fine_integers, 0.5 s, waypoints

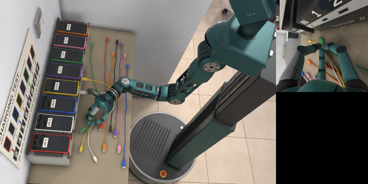R 432 317 31, 22 81 -54, -15 -52 -84, 5, tips 0 -11 152, 9 5 152, -10 6 152. Base. Camera 205 733 1228, 7 -49 -87, -89 -41 17
43179,31689,3101,-21289,2881,-1518,540,0,-1098,15241,949,548,15202,-959,554,15233,0,0,0

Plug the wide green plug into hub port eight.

43579,32559,2495,-21285,2913,-1579,1330,0,-1698,15241,1499,848,15202,-1509,854,15233,-8,0,-2
